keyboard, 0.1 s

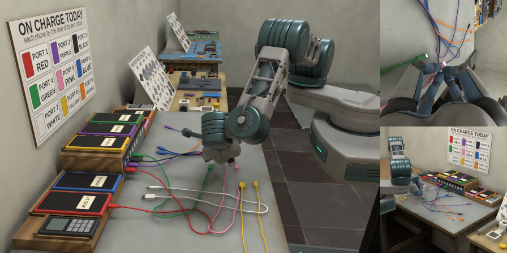R 105 469 828, 17 63 76, 87 -46 19, 11, tips 0 -20 158, 9 0 157, 0 10 158, -10 0 157. Base. Camera 530, 0 42 91, 100 0 0

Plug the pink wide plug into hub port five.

> a6 r3 w1 q3 j1 x11
